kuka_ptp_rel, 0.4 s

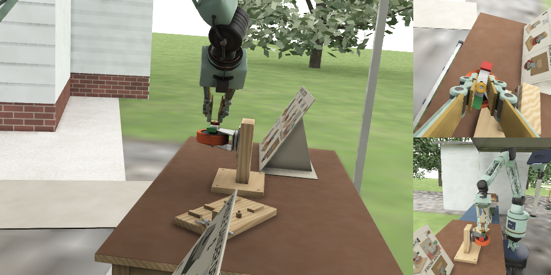R joints -5 34 103 72 31 74, 927 250 211, 43 53 -73, 77 -63 0, 21. Torso joints 31. Base. Camera -33 -762 450, 66 72 -22, 74 -66 7

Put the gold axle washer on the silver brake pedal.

PTP_REL {A1 -0.52, A2 0.37, A3 -0.62, A4 -0.86, A5 -0.54, A6 1.12}
GRIP(10.9)
